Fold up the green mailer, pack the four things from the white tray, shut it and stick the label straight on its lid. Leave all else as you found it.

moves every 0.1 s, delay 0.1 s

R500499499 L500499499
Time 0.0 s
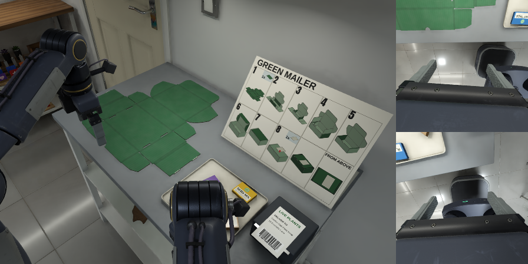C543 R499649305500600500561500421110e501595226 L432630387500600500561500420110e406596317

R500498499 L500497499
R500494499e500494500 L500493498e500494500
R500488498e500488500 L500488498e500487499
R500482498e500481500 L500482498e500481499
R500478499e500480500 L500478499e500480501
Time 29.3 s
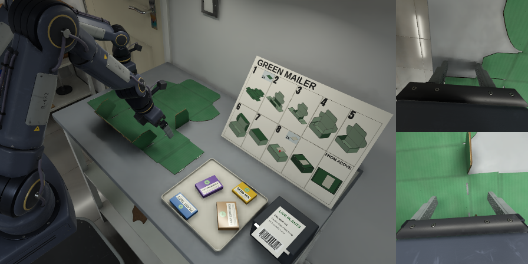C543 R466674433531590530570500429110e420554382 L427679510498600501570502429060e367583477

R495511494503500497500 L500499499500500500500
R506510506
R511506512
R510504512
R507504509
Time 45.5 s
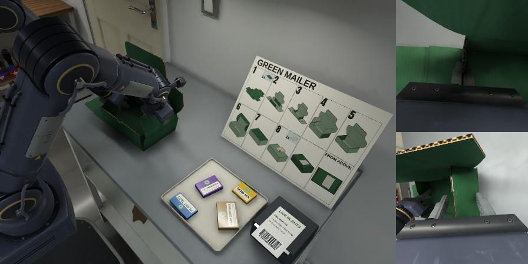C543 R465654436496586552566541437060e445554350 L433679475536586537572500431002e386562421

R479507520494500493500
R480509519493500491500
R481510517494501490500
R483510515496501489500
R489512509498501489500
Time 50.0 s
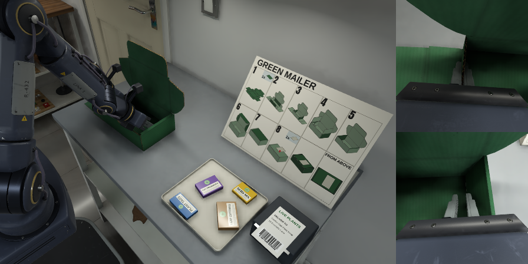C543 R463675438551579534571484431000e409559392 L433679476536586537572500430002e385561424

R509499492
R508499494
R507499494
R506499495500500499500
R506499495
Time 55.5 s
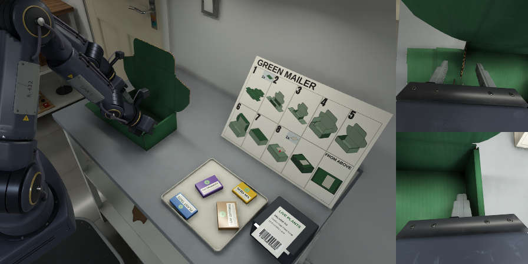C543 R467678437544584530574484435000e408561395 L432662476519596522574501433061e363555448

R491493513498501519500 L470475515489498510500
R491495511496500521500e492513515 L460488522492499507500
R493500508495500521500e508513514 L458497525495500504500
R495505507494499521500e520515513 L455502528496500503500
R496506506494499520500e525515512 L455504528497500503500
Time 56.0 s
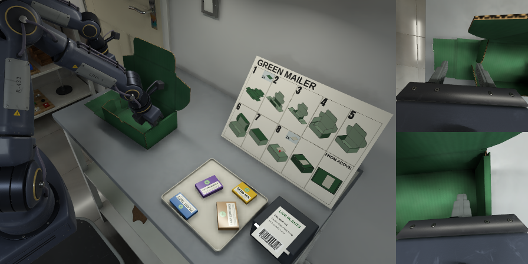C543 R464677442511597522575507434000e405568403 L413655487507599508575500434061e349554455

R497506503496500513500 L456508528497499504500
R498505501499500505500 L458513527497500504500
R498506499 L464523523497500504500
R500506499 L470533519498500503500
R500507499 L481543513498500503500
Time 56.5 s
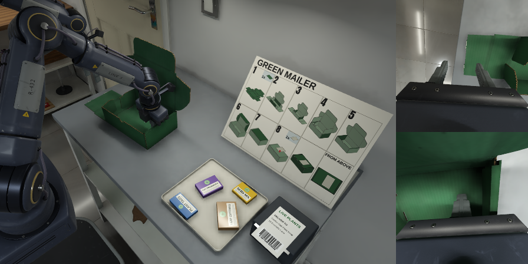C543 R463680443499598519574514434000e410571405 L393665501501600503575501434061e344557462

R500509499 L491546506
R500512499 L497535502
R500514499 L499518500
R500515499 L501508500
L501507499500500501500
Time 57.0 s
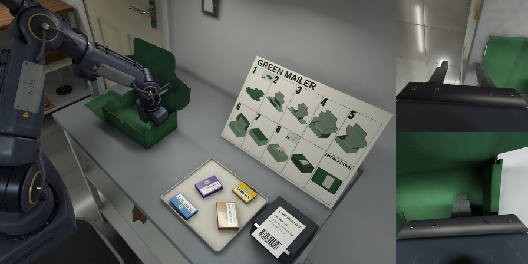C543 R463680443499598520574514434000e411572405 L390680503499600501575501434061e349564469

L505504496
L508501493
L509501492
L507500494
R500515499500500500500 L506493495500500499500
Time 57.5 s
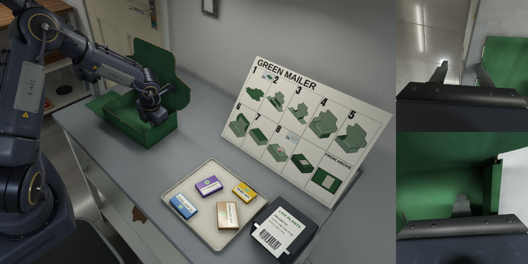C543 R463680443499598519574514434000e411572405 L392681502498600502575502434059e351564469

L507486494499500498500
L511479491498500497500
L516478487497500496500
L518477485496500495500
L518479484495501494500
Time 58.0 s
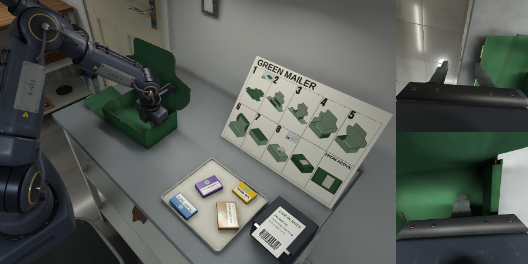C543 R463680443499598519574514434000e411572405 L396671498503600498575497434061e347560465

L504484497493500492500
L490490509490500489500
L489495510493500491500
L496498504497500496500
hold
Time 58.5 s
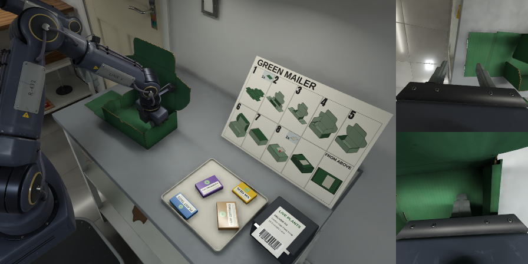C543 R463680443499598520574514434000e411572405 L395667499515598487573480435061e339561468

hold
R501514499 L495509505504499506500
L490518510509499511500
L490525509510500512500
L493529507509500510500
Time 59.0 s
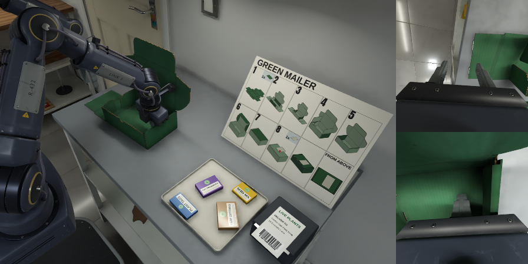C543 R463680443498598519574514434000e411572405 L392672502506600495575492434061e345562468

R500513499 L497522503505500506500
L499513501
L500507500
L501506499
L505504495
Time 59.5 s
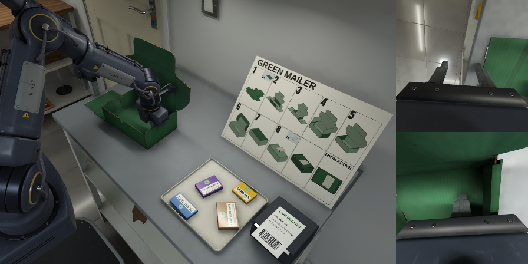C543 R463680443499598519574514434000e411572405 L391680504499600501575502434061e350565469

L508502493
L509501492
L507499493
L505493495499500499500
L507485494498500498500
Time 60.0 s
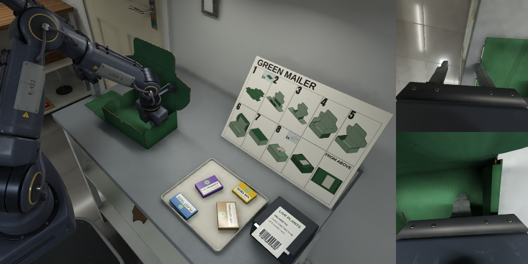C543 R463680443499598519574514434000e411572405 L392680502499600501576502434059e351564468

L511479490497500497500
L515477487497501496500
L517478485496501495500
L518480485495501494500
L507487494492500491500
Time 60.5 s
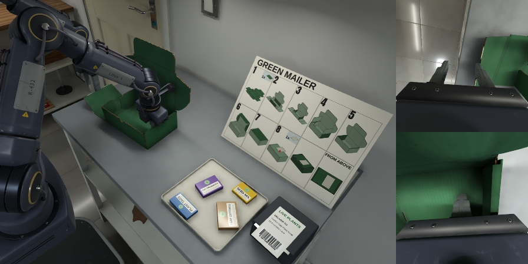C543 R463680443499598519574514434000e411572405 L397668498505600496575494434059e346560465

L494494504490500488500
L491498507493500491500
L496498504
hold
hold
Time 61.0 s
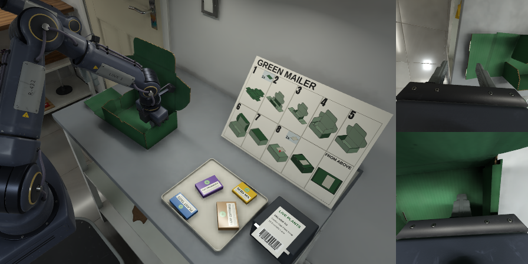C543 R463680443499598519574514434000e411572405 L395667500516598486574479436061e339561468

hold
L501500499e492504505
Le486507509
Le485508510
Le486508509
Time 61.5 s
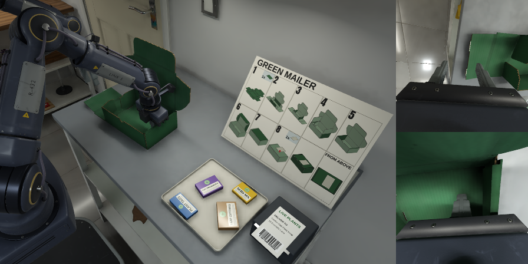C543 R463680443499598519574514434000e411572405 L395667500516598486574479436061e335563471

Le486509509
L502501498e487510509
L515508490497500497500e495513512
L528516482494501493500
L528522482491501489500
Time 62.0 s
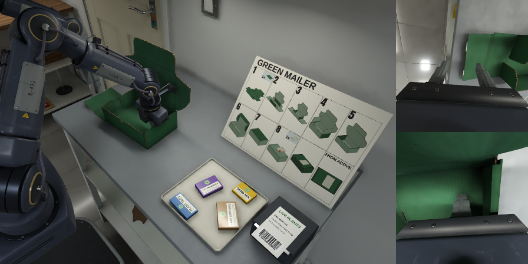C543 R463680443499598519574514434000e411572405 L402671495522596480572471436061e331570477

L519522487491500488500
L513512490495497487500
L512499490502495486500
L510489491507494487500
L509485491509493488500
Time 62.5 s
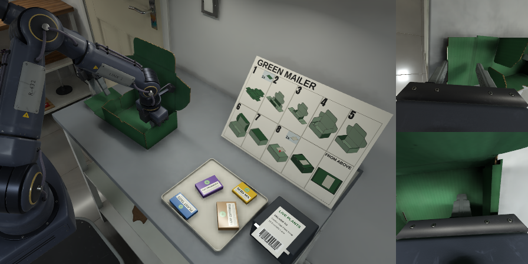C543 R463680443499598519574514434000e411572405 L408674491542588480567455441061e326574480

L514486488510492489500
L518490484509493490500
L522488481507496494500
L522483480503498497500
L522477481
